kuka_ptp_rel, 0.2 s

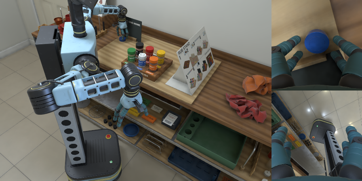R joints 63 129 -46 134 -62 93 -6, 242 -420 253, 0 0 -100, -95 -31 0, 112, tips 19 -66 131, 19 66 131, -19 66 131, -19 -66 131. L joints 104 95 -118 73 -87 76 89, 343 646 51, 0 0 -100, -35 94 0, 62, tips 19 39 131, 19 -39 130, -19 -39 131, -19 40 131. Torso joints 724. Base. Camera 138 -1035 966, 14 73 -67, 98 -18 2

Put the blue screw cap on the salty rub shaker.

L: PTP_REL {A1 -0.63, A2 -0.49, A3 -0.73, A4 -0.35, A5 0.17, A6 -0.98, A7 0.11}
L: GRIP(62.7)
